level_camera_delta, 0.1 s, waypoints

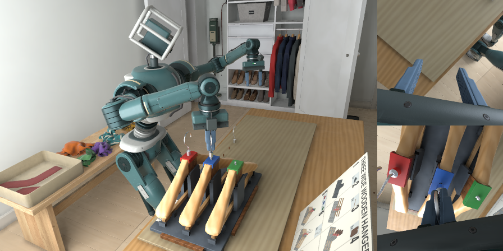R 48 451 860, 0 100 -1, 100 0 9, 3. L 332 445 1556, 1 97 -25, -100 0 -4, 58. Base. Camera 678, -2 40 92, 100 6 0

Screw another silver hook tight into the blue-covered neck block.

R500508500500500500497 L500500500499500500500 B500500500
